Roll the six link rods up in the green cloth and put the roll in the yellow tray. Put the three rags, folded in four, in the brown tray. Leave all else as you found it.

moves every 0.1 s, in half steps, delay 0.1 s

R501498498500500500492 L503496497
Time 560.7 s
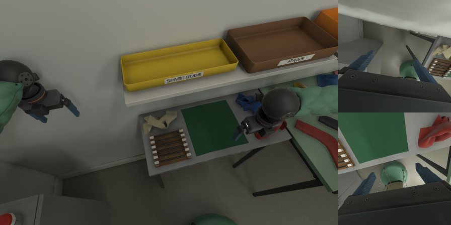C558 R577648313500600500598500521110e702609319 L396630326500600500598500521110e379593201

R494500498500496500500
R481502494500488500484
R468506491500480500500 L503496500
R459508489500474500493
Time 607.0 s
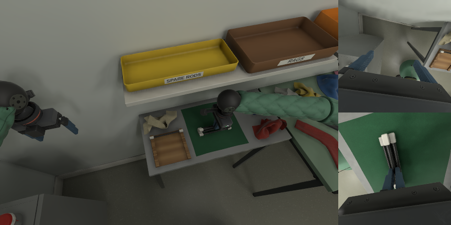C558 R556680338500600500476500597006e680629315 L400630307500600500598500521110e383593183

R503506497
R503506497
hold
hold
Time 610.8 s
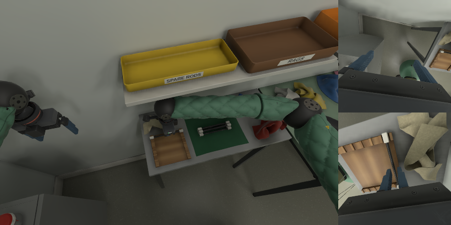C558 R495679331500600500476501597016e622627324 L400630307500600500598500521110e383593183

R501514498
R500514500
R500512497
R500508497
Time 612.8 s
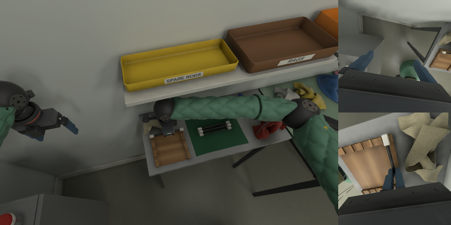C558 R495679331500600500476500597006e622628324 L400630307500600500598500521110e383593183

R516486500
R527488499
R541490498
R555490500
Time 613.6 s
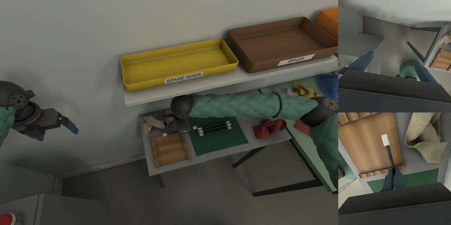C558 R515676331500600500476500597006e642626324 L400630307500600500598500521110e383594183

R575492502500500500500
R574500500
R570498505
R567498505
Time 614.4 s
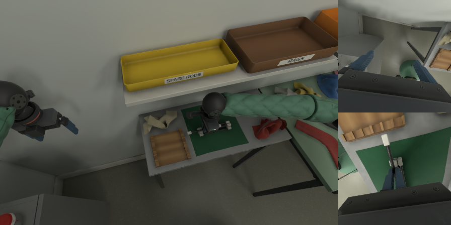C558 R544676333500600500476500597006e670627319 L400630307500600500598500521110e383593183

R561504505
R551504505
R540504503
R526504501e515500495
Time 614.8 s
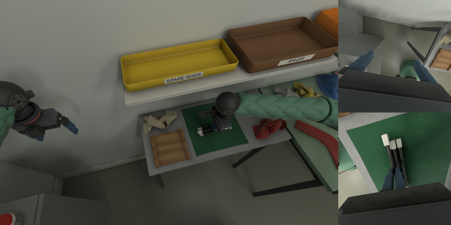C558 R554678334500600500476500597006e678629316 L400630307500600500598500521110e383593183

R514504502
R506504500
R503508500
R503510497
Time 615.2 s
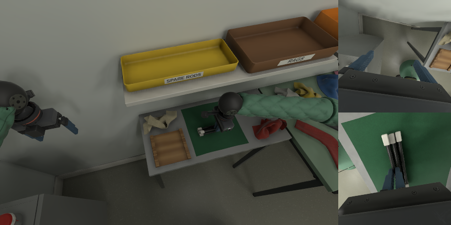C558 R557679335500600500476500597006e681628315 L400630307500600500598500521110e383593183

R504508498
R501504498
R501500498
hold
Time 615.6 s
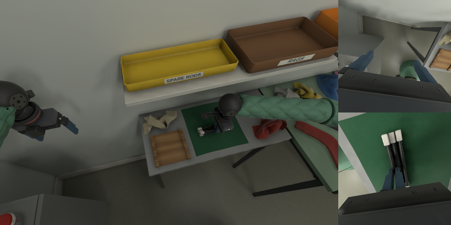C558 R557681335500600500476500597006e682629315 L400630307500600500598500521110e383593183

hold
R501496498500500500510
hold
hold
hold
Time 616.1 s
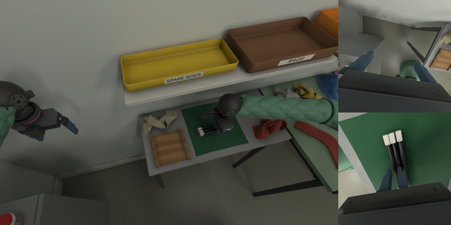C558 R557681335500600500476500597016e681629315 L400630307500600500598500521110e383593183

hold
hold
R503492500 L515502492500506500495
R504486498 L529510485500510500490
R504480498 L540516479500514500500
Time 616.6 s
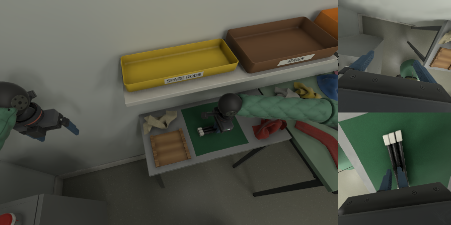C558 R557680335500600500476500597016e682629315 L403631306500600500598500518100e382594182

R503480497 L544518474500516500495e497504497
R504482495 L549520471500518500500e497504495
R504486495 L553522469500520500495
R510494495 L556524469500522500500
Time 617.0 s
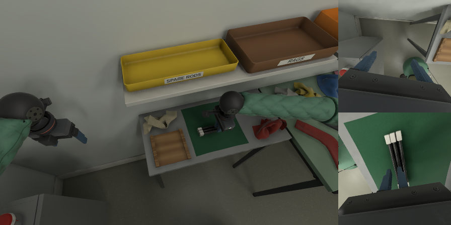C558 R557677334500600500476500597016e682627314 L411636301500600500600500507090e382595179

R512496495500500500503 L557524468500522500495
R518498492 L562526469500522500500
R522498487 L563526470500524500495
R529498485 L566526473500524500500e501502508
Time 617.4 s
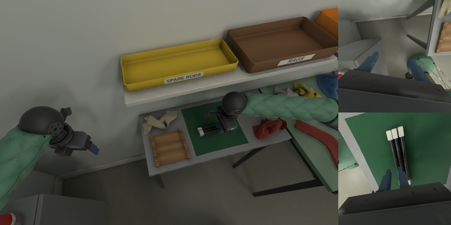C558 R560677333500600500476500597019e685627313 L424642295499600500599501488080e380599176

R532498485500500500504 L566526475500524500495e501498508
R534498482 L565526480498524499500e503496518
R537500482 L564526487498526499495e503496527
R535500480 L562524496500524500500e505490534
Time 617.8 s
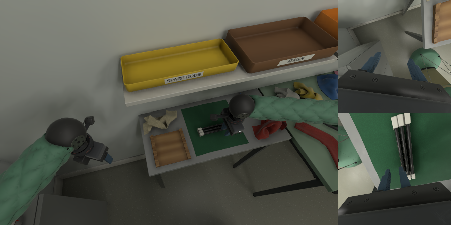C558 R566677330500600500476500597023e690627311 L436648291499600500596500473070e381599177

R537500482500500500503 L564522500500524500497e507488541
R535500480 L564522505500522500500e509486548
R533500483 L565520511501522498496e512484553
R527500484 L570520513501524498500e517480563
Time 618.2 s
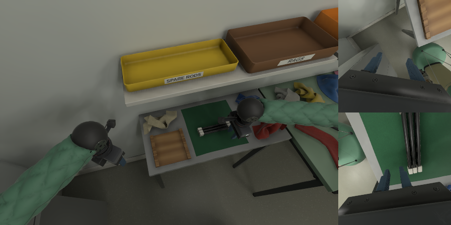C558 R574677326500600500476500597026e698628307 L450654292499600500590501456063e382596185

R525500487500500500504 L573520513498526499497e517482565
R520500489 L578520514500526500500e522480572
R513500491 L582518515500526500497e524480576
R508500494 L582516515500526500500e527482579
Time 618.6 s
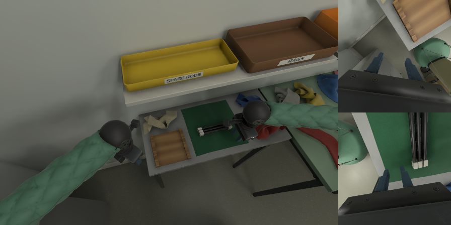C558 R578678324500600500476500597030e702628304 L466658295499600500580500440057e386592198

R505500494 L586518516500526500496e530480581
R504502495 L586518516501526498500e534484583
R504502495 L586518516501526498497e537486582
R504502495 L586518516500526500500
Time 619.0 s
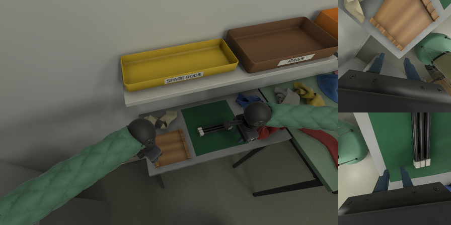C558 R578679323500600500476500597030e702628304 L481662299500600500569500427050e391589209

R504502495 L585518515500524500497
R503502497 L583518517500524500500
R503502497 L581516517501524498496e547494580
R503502497 L575516514501520498500e545496573
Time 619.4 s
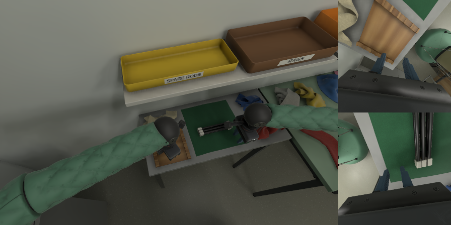C558 R579680323500600500476500597030e703629304 L500667303499600500553500415043e401586229

R502502494 L573516513501518498497e549496572
R502504494 L566518512500516500500
R501504496 L563518512500516500500
R500504497 L559520511500514500500
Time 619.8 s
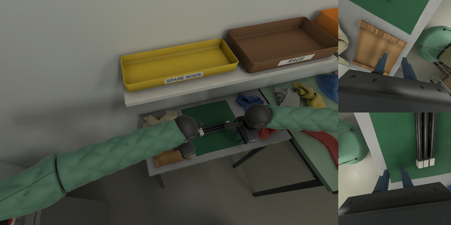C558 R579681322500600500476500597030e704629303 L514671306499600500542500409040e410585242

R500504497 L557520510501512498497
R501502496 L556520509501512498500e544508554
R501502496 L555520510500510500500
R501502496 L552520510500510500500
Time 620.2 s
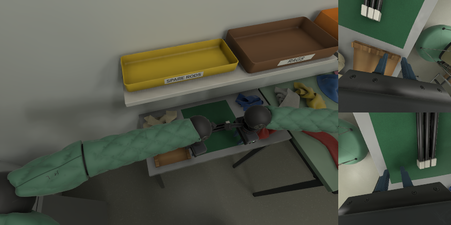C558 R580682322500600500476500597030e704630303 L526676308499600500534500406037e419585253

R500504497 L552522510501510498496
R500502497 L547520509501510498500
R498502496 L543518508500508500500
L537516506500506500500e535512536
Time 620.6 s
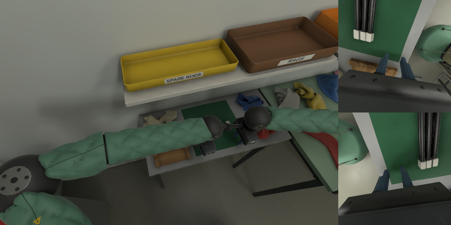C558 R580683322500600500476500597030e704630303 L536681311500600500528500404033e427588261

R500500497 L536514505500506500497e535508533
R500500497 L529510504501506498500
L521508503
L510504501
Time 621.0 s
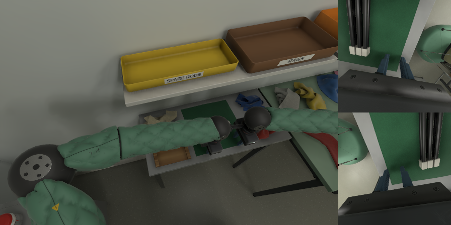C558 R580684322500600500476500597030e704631303 L542684312500600500524500403030e432588265

L503500500
hold
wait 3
R497498497 L497496497
hold
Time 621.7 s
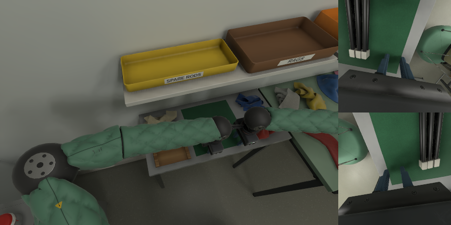C558 R580684322500600500476500597030e704631303 L543684312500600500524500403030e433589266

R497498497 L498494496500502500500
L500496497
hold
hold
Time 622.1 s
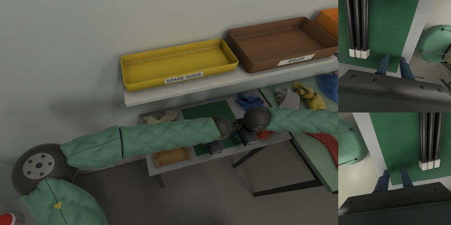C558 R580684321500600500476500597030e704631303 L543684312500600500524500403030e432589266

Le498522506
Le489548506
Le485570508
Le485578508
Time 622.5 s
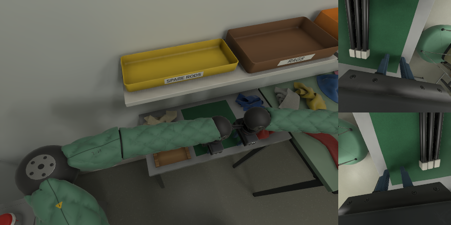C558 R580684321500600500476500597030e704631303 L543684312500600500524500403030e430596267

Le488580508
Le489580506
Le490578505
Le492578503
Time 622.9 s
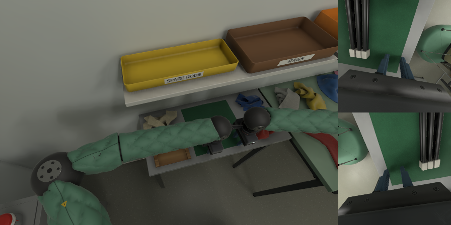C558 R579684321500600500476500597030e704631303 L543684312500600500524500403030e428607267

Le493574502
Re495506503 Le497576503
Re495502503 Le500574503
hold
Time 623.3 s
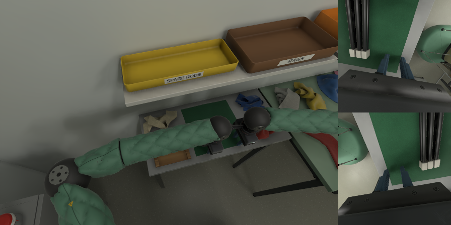C558 R580684321500600500476500597030e704631303 L543684312500600500524500403030e426621267

hold
hold
hold
hold
R497500497 L498500499
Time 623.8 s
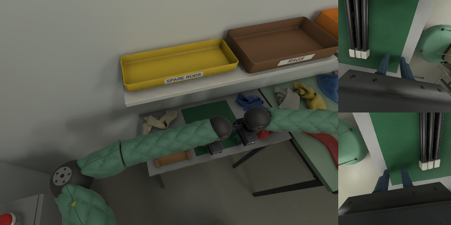C558 R580684321500600500476500597030e704631303 L543684312500600500524500403030e426626267

R497502497 L498504499
R498506499 L498506499
R498506499 L498508499
R498508499 L498508499
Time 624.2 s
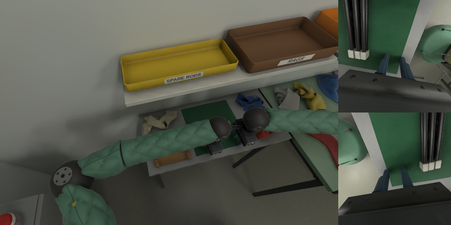C558 R579686321500600500476500597030e704631303 L543685312500600500524500403030e426627267

R498506499 L497508497
R500504497 L497506497
R500504497 L498504499
hold
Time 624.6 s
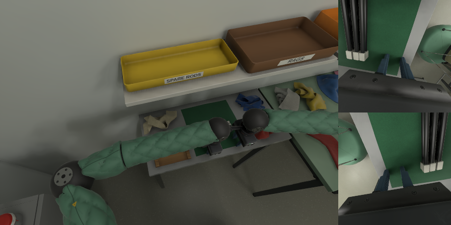C558 R579687321500600500476500597030e704632303 L543687312500600500524500403030e426628267

hold
R500504500500500500491 L497504500500500500492
R499502502500500500490 L499502502500500500490
R499502504500500500490 L497502503500500500490
R498502506500500500490 L496502505502500501490
